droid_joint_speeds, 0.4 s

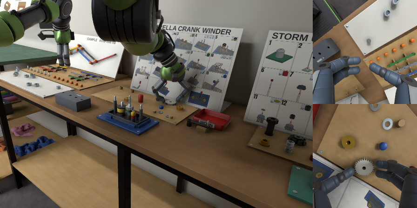R joints -26 26 59 -40 -76 -98, 607 -37 14, 0 0 -100, -66 75 0, 42, tips 0 -30 129, 12 29 130, -12 29 130. L joints 17 -4 113 -22 -76 -146, 460 377 109, 0 0 -100, 62 79 0, 17, tips 0 18 129, 12 -17 131, -12 -17 131. Torso joints 640. Base. Camera -50 -405 302, 78 51 -37, 56 -83 5

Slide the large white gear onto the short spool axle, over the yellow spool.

[0.00, 0.00, -0.01, 0.00, 0.00, 0.01, 0.72, 0.000, 0.010, 0.001, 0.000, -0.011, 0.000, 0.000, -0.012, 0.000, 0.00, 0.00, 0.00, 0.00, 0.00, 0.00, 0.87, 0.000, 0.000, 0.000, 0.000, 0.000, 0.000, 0.000, 0.000, 0.000, 0.000, 0.000, 0.000, 0.000]
